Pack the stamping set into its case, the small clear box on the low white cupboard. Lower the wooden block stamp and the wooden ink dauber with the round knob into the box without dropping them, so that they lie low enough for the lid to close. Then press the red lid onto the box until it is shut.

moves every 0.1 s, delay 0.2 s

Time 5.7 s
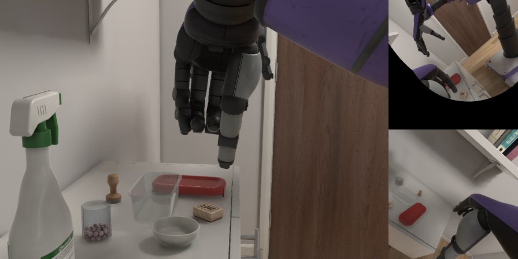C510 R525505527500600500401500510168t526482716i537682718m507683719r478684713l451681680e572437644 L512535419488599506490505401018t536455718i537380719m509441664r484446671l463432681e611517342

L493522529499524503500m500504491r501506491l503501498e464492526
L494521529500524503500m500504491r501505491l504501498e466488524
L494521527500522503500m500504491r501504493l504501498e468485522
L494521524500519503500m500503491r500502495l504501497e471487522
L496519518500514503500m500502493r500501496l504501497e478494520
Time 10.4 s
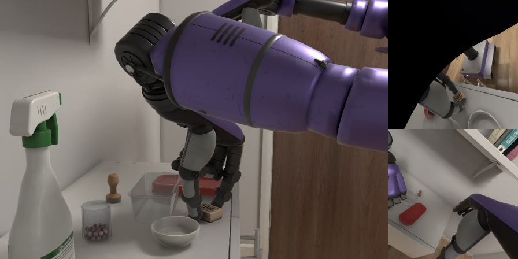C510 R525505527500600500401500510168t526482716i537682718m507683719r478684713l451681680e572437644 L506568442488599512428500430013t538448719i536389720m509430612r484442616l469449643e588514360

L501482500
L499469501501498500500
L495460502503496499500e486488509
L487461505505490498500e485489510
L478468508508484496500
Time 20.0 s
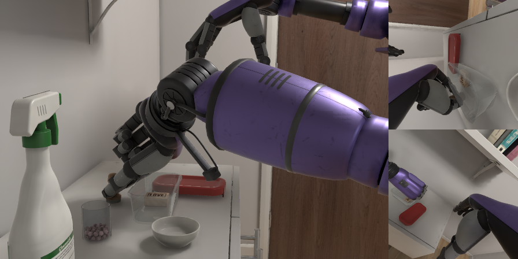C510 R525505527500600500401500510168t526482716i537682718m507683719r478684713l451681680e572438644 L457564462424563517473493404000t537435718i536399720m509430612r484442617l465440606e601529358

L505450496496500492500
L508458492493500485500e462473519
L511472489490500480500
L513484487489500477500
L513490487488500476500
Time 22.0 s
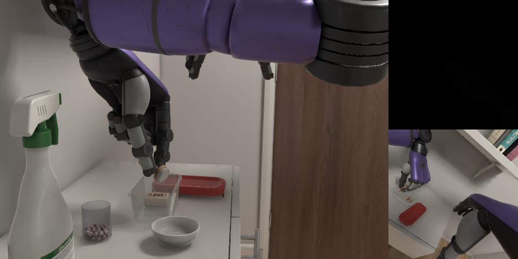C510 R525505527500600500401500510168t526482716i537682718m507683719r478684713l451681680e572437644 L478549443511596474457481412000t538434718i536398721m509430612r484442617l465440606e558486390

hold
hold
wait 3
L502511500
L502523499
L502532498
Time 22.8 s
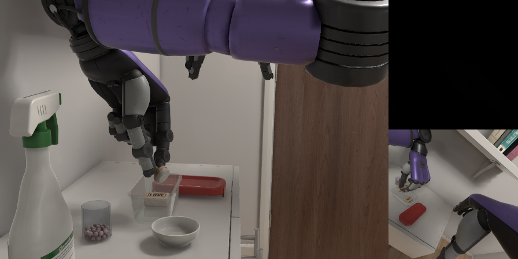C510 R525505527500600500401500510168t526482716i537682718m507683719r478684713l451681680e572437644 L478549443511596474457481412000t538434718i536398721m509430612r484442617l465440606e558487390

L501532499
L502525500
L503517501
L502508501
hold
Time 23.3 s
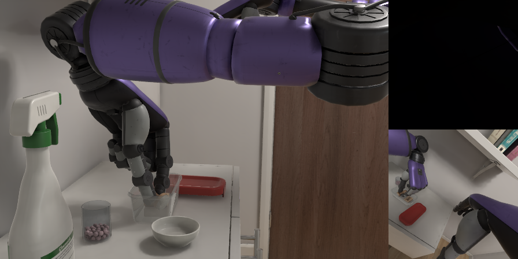C510 R525505527500600500401500510168t526482716i537682718m507683719r478684713l451681680e572437644 L478564443512596474456481412000t538434718i536398721m509430612r484442617l465440606e559493392

hold
hold
Lt502509500i500497500
Lt504509499i500495500
Lt506509499i500494500
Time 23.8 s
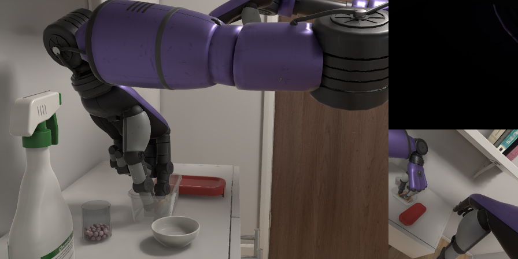C510 R525505527500600500401500510168t526482716i537682718m507683719r478684713l451681680e572437644 L478566443511596474456481412000t538434718i536398721m509430612r484442617l465440606e560495391

L502499500t500505500
Lt496501501i500499500
Lt495499501i500500499
Li501501499
Lt498498500
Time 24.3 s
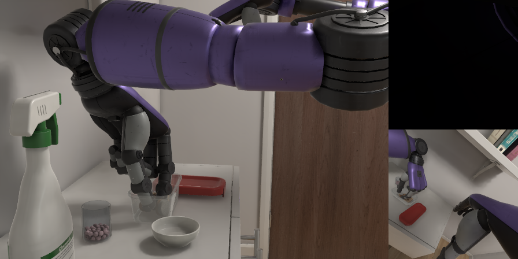C510 R525505527500600500401500510168t526482716i537682718m507683719r478684713l451681680e572437644 L478566443511596474457481412007t540445717i536393720m509430612r484442617l465440606e560495391

hold
Li499500500
hold
hold
L501490500
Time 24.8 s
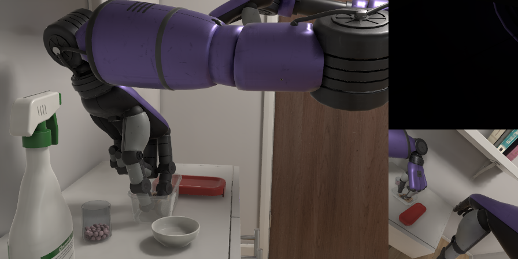C510 R525505527500600500401500510168t526482716i537682718m507683719r478684713l451681680e572437644 L478566443511596474457481412004t537442718i537394719m509430612r484442617l465440606e560495391

L501479500
L501469500t500501500i500499500e491483514
L502466501502499500500e491483513
L502470501505495502500t499501500e497491502
L502476502508492504500
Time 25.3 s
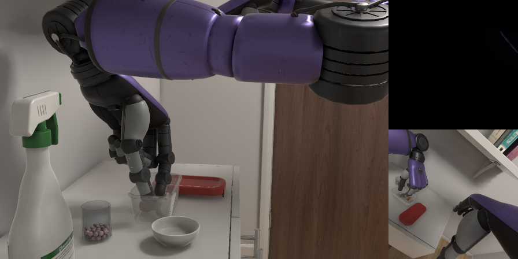C510 R525505527500600500401500510168t526482716i537682718m507683719r478684713l451681680e572437644 L478559443511596474457481412004t537442718i536393719m509430612r484442617l465440606e559491390

L503483501508492504500
L503488501508492503500
L502493502507494502500i500499500
L502496501505496501500
L502498501503498500500
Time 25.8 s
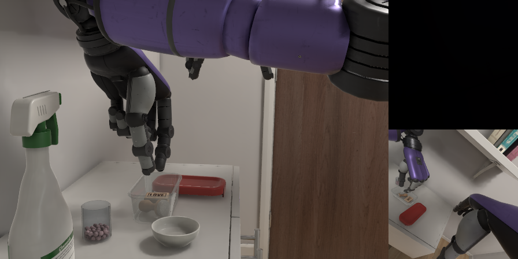C510 R525505527500600500401500510168t526482716i537682718m507683719r478684713l451681680e572437644 L479547445506599485469488406006t536443718i536393719m509430612r484442617l465440606e565491379

L501499500
hold
hold
hold
Lt499509502i501489503m500502507
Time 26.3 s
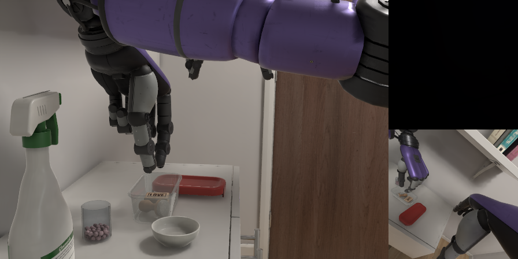C510 R525505527500600500401500510168t526482716i537682718m507683719r478684713l451681680e572437644 L479546445506599490472492404006t536443718i536392719m509430612r484442617l465440606e567492376

Lt496530505i502465506m499498544r500498500
Lt493551503i503453504m500456591r499495498l501498500
Lt493558498i503449498m501399594r500495500l500497500
Lt495541495i503461493r499491499l499494497
Lt497526494i502476494m501442514l499495498
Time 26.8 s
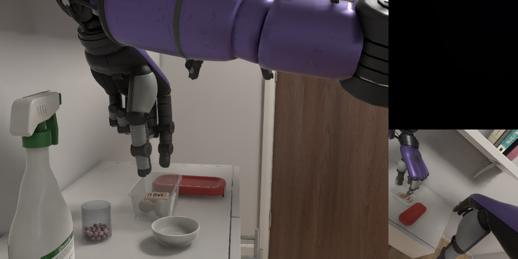C510 R525505527500600500401500510168t526482716i537682718m507683719r478684713l451681680e572437644 L479546445506599490472492404054t532472723i538358725m509427662r484440617l465439606e567492376

Lm501472500r499495498l499496498
Lr499497500l500498501
Ll500499501
hold
hold
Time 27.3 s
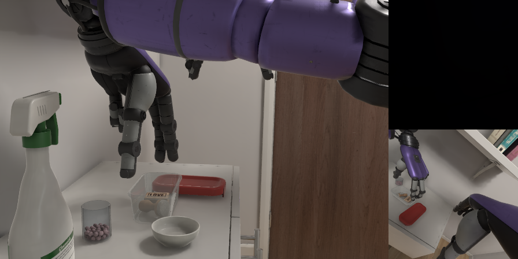C510 R525505527500600500401500510168t526482716i537682718m507683719r478684713l451681680e572437644 L479546445506599490472492404168t526518716i541321720m511319719r483431615l463432604e567492376

hold
L508500509501499501500t500490502i500502500m500503500
L516501520502498501500t500481502i500510500m500512500
L524503530503498502500m500512500
L529503538504497502500t500488500i501505498m500512500e505515499
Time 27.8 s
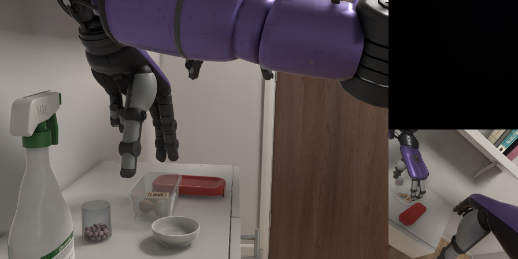C510 R525505527500600500401500510168t526482716i537682718m507683719r478684713l451681680e572437644 L479546446506599490473492404168t526517716i541322720m511318719r482430616l463432605e567493376

L534505544504497502500t500489500i501507499m500512500
L535506546505496502500t500488500i500511500m500512500
L533510544506497501500t500489500i500512500m500512500
L528514536507498500500t500496500i500511500m500512500
L519518523t500497500i500504500m500505500
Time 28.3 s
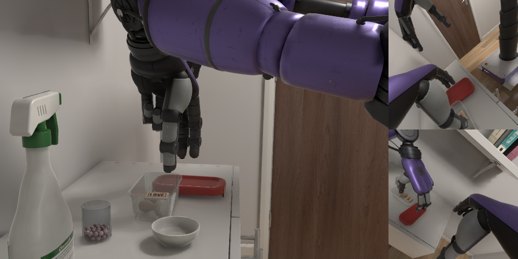C510 R525505527500600500401500510168t526482716i537682718m507683719r478684713l451681680e572437644 L494549467501600494480494402127t526492718i542338720m511339719r482430616l463432605e574501370

L511519512504499499500i500505500m500505500e501514506
L505512505t500499500i500501500m500501500r500500499
L502503501t500492500i500505500m500505500r500499496l501499497
Lt500499500i500501500m500501500r500500499l501500500
Lt500493500i500505500m500505500r500499497l501500498
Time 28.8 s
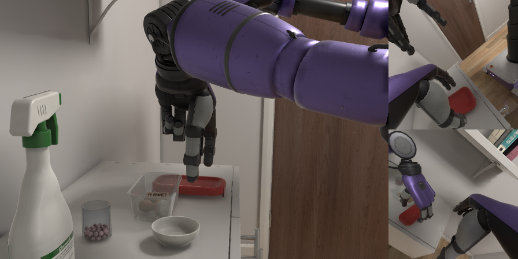C510 R525505527500600500401500510168t526482716i537682718m507683719r478684713l451681680e572438644 L503558479500600498483498402110t527486718i541349720m511350719r482430616l463432605e577507368

Lt500504500i500500499m500499500r500500502l500501502
Li500499500l500500501
Li500498500
hold
L501500500
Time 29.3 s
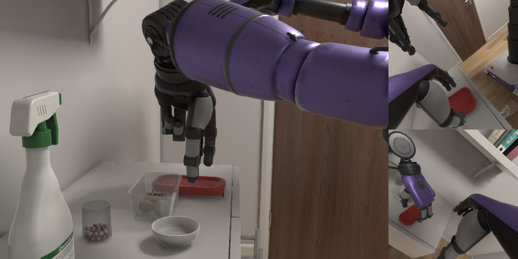C510 R525505527500600500401500510168t526482716i537682718m507683719r478684713l451681680e572438644 L503558479500600500483500402106t526484718i542351719m511352719r483430615l463432604e578508368

L501507500
L501514501
L501518501
L501517500
L502514500
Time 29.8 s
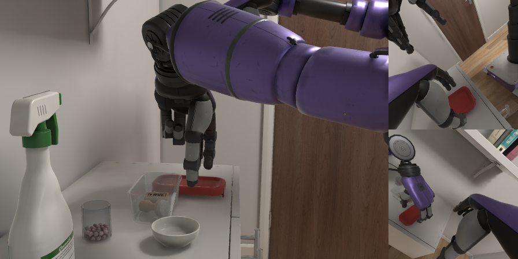C510 R525505527500600500401500510168t526482716i537682718m507683719r478684713l451681680e572438644 L503561479500600500483500402108t526485718i542351719m511351719r483430616l463432604e578509368

L502511500
L501505500
hold
hold
hold
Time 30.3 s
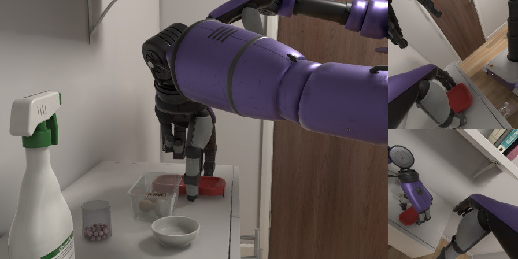C510 R525505527500600500401500510168t526482716i537682718m507683719r478684713l451681680e572438644 L503568479501600500483500402108t526485718i542351719m511351719r483430616l463432604e579512369

hold
hold
Lt500495500i500505500m500505500
hold
Li500505500m500505500
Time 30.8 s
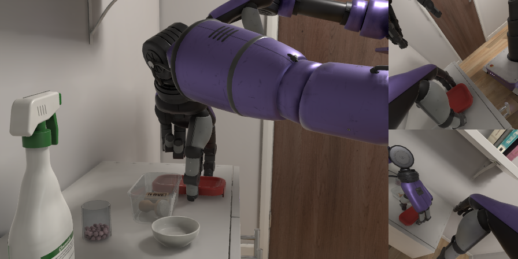C510 R525505527500600500401500510168t526482716i537682718m507683719r478684713l451681680e572438644 L503568479500600500483500402108t526485718i542351719m511351719r483430616l463432604e579512369

Lt500496500i500505500m500505500
Lt500496500i500505500m500505500
Li500505500m500505500
Lt500496500i500502500m500502500
Lt500485499i499506500m500506499r500499496l501499496
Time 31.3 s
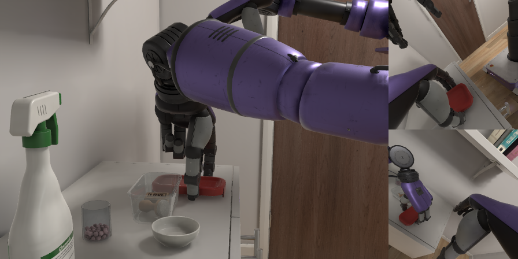C510 R525505527500600500401500510168t526482716i537682718m507683719r478684713l451681680e572438644 L503568479500600500483500402095t527480718i541358719m511358719r483430616l463432604e579512369

Lt501475497i499510499m500510497r500500495
Lt501472497i499512499m500512497r500500495l501499495
Lt502472496i499515498m500515497r500500495l501499496
Lr500499495l501499496
Lr500499495l501499496
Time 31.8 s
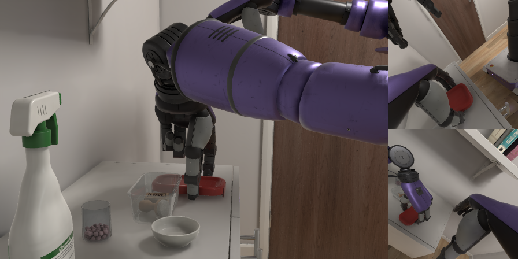C510 R525505527500600500401500510168t526482716i537682718m507683719r478684713l451681680e572438644 L503568479500600500483500402092t526477718i541359719m511359719r483430611l463431600e579512369

Lt502472497i499514499r500499495l500499496
hold
Lr499499495l500499496
hold
Lr499498496l500499497
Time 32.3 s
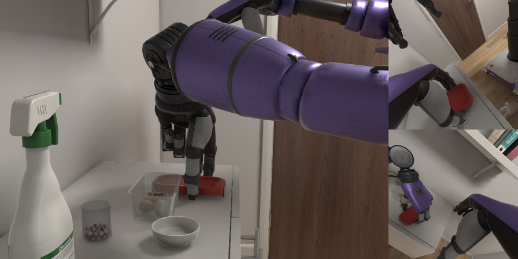C510 R525505527500600500401500510168t526482716i537682718m507683719r478684713l451681680e572438644 L503568479500600500483500402092t527478718i542360719m511360719r483429603l462429594e579512369

L500499499
hold
Lr500497499l500499499
hold
L501497500
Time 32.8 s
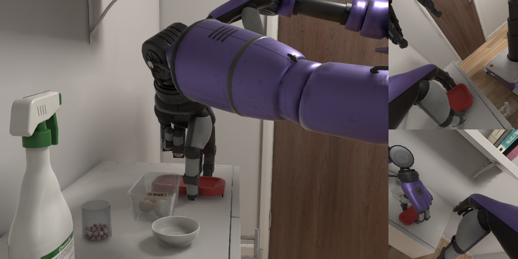C510 R525505527500600500401500510168t526482716i537682718m507683719r478684713l451681680e572438644 L503568479500600500483500402092t527478718i542360719m511360719r482427599l462427590e579512369

L502488500
L502476500
L501462500
L500455500501499501500e487483508
L498459496501492500500
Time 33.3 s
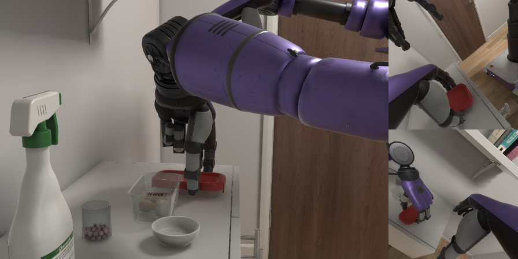C510 R525505527500600500401500510168t526482716i537682718m507683719r478684713l451681680e572438644 L503564479500600500483500401092t527478718i542360719m511360719r483425598l461426589e579511368

L495469490501484500500
L493483487502479500500
L491493486503477501500
L491499486503476502500
L492500486503476502500
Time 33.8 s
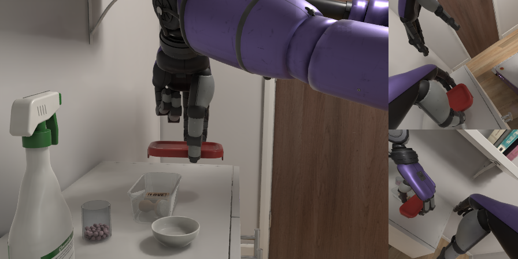C510 R525505527500600500401500510168t526482716i537682718m507683719r478684713l451681680e572437644 L500545476499600501504501400092t527478718i542360719m511360719r483425598l461426589e581503362

L493500486503477502500
L492499486503477502500
L492500486502477502500e510500490
L492499486502478502500
L493500487502478502500
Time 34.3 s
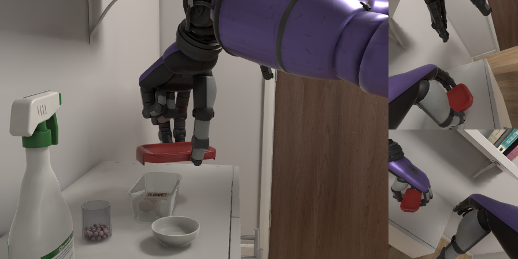C510 R525505527500600500401500510168t526482716i537682718m507683719r478684713l451681680e572438644 L495545469496600504548505413091t527478718i542360719m511360719r483425598l461426589e592503350

L492500487501477502500
L492500487501477502500
L492499487501477502500
L493500487500478502500
L492501488500478501500
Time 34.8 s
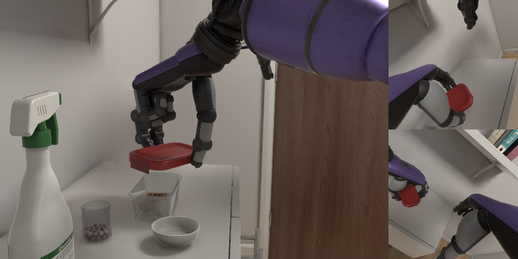C510 R525505527500600500401500510168t526482716i537682718m507683719r478684713l451681680e572438644 L489545461492600505582510443091t527478718i542360719m511360719r483425598l461426589e598502344

L492502489500480501500
L494503490499482501500
L496506492499486500500
L497508496499491500500
L499507498498496500500
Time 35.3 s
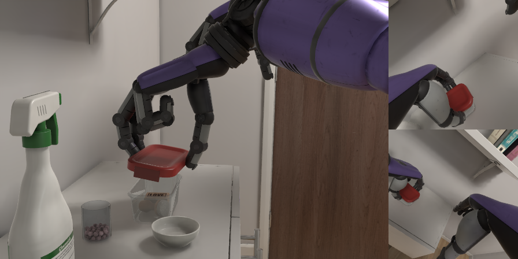C510 R525505527500600500401500510168t526482716i537682718m507683719r478684713l451681680e572438644 L485546455487599504597514482091t527478718i542360719m511360719r483425598l461426589e598506346

hold
hold
hold
hold
hold
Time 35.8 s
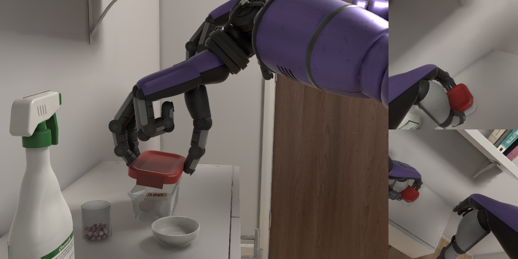C510 R525505527500600500401500510168t526482716i537682718m507683719r478684713l451681680e572438644 L483548453487599503599514490091t527478718i542360719m511360719r483425598l461426589e596508348

hold
L504504499500501504500
L506510499501501507500e511507495
L506512499501500506500
L503510499
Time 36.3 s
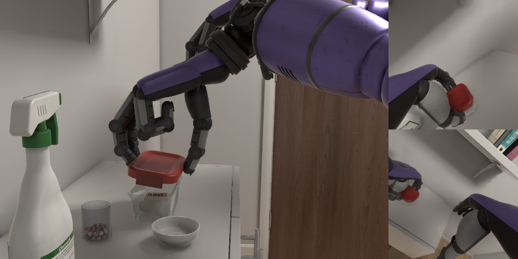C510 R525505527500600500401500510168t526482716i537682718m507683719r478684713l451681680e572438644 L483548453486599502598514490091t527478718i542360719m511360719r483425598l461426589e597508348

L501508500
L500505500
L501501500
hold
L500499500
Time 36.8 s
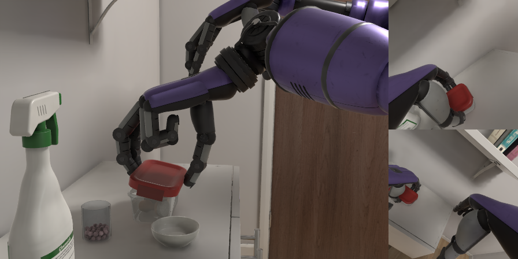C510 R525505527500600500401500510168t526482716i537682718m507683719r478684713l451681680e572438644 L484554453480598503597521490091t527478718i542360719m511360719r483425598l461426589e601510345

L497499500
L496499501
L496498501
L497499500500500498500
L498500500500500496500
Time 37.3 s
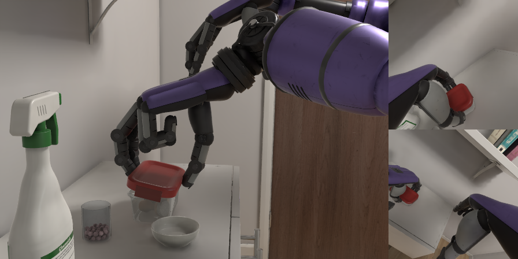C510 R525505527500600500401500510168t526482716i537682718m507683719r478684713l451681680e572438644 L483554453480598503597520489091t527478718i542360719m511360719r483425598l461426589e601511346

L497501500500500494500
L497502500499500491500
L497502501499500490500
L498502501499500492500
L499502500499500495500
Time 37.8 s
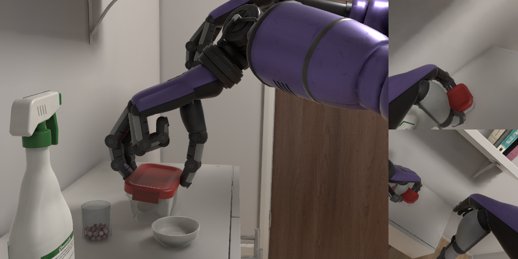C510 R525505527500600500401500510168t526482716i537682718m507683719r478684713l451681680e572438644 L481556453490600502599510489091t527478718i542360719m511360719r483425598l461426589e596510350

L500502500499500497500
hold
L501499500500499501500
hold
hold
